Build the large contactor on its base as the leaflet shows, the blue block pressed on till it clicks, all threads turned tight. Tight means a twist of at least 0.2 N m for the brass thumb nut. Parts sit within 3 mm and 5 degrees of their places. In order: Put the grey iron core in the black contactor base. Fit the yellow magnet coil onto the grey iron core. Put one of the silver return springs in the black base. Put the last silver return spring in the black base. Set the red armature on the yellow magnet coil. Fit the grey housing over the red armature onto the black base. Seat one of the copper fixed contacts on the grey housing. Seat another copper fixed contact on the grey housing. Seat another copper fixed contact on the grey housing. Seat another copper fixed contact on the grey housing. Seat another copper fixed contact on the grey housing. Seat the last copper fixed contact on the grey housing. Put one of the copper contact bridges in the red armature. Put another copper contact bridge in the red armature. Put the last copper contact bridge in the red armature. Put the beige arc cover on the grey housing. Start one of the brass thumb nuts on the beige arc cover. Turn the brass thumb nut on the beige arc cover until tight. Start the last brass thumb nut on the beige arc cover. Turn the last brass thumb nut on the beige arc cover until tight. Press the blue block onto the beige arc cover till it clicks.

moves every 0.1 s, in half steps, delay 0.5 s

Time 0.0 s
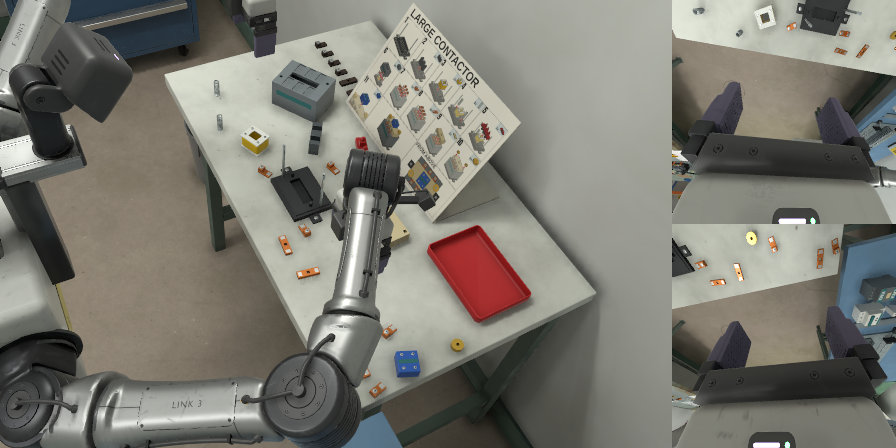C553 R531724403500600500545500411094e513691324 L481702505500600500545500411094e400671507

hold
B505500500
B517500500
B534501500
B548501500
B555501500
B556501500
B550501500
B537501500
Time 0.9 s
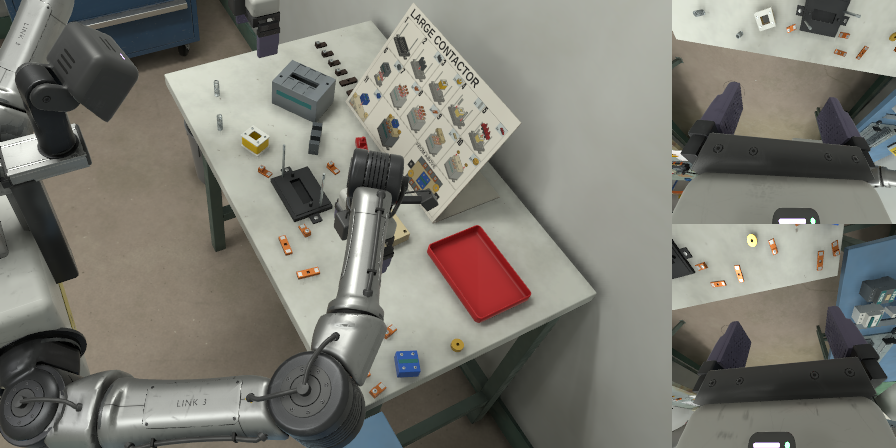C553 R535724405500600500545500411094e518691327 L485703507500600500545500411094e406671510

B520501500
hold
hold
hold
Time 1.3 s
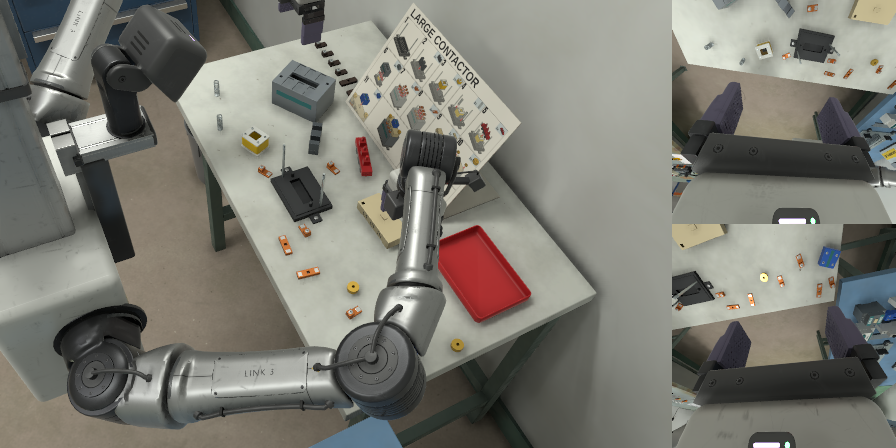C553 R556723416500600500545500411094e538691337 L506702518500600500545500411094e425671520

hold
hold
hold
hold
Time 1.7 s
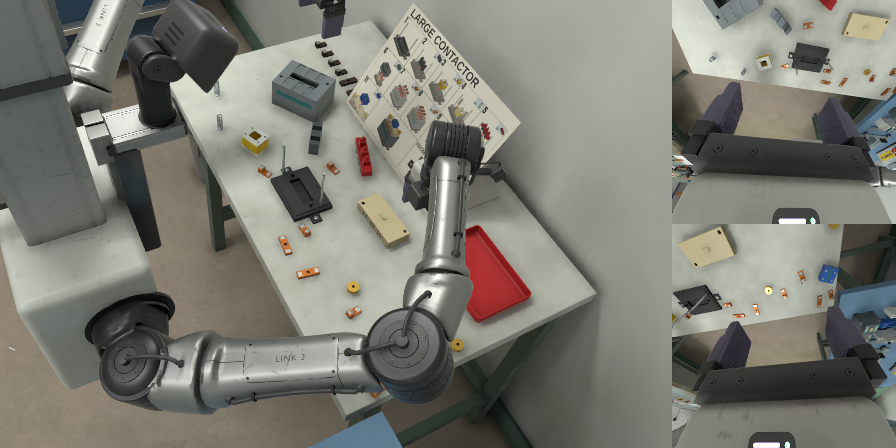C553 R560724418500600500545500411094e542691340 L510702521500600500545500411094e430671523

L500514500500510500460
L502528504500522500460
L502550505500536500460
L504566505500550500500
